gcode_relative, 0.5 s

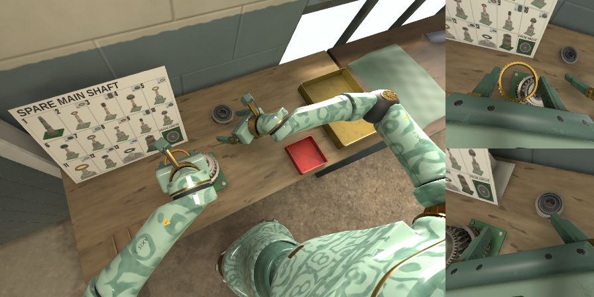R 594 -54 152, 59 22 -77, 36 -93 1, 110. L 555 162 236, 59 -10 -80, -17 -99 0, 71. Base. Camera 369 205 783, 25 -28 -93, -56 -82 10

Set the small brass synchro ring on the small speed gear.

T1 G91 G1 X81.1 Y-50.6 Z-68.5 A0.3 B-1.4 C-8.3 S110.0
T2 G91 G1 X-22.3 Y-56.6 Z-6.2 A0.0 B0.0 C0.0 S61.3
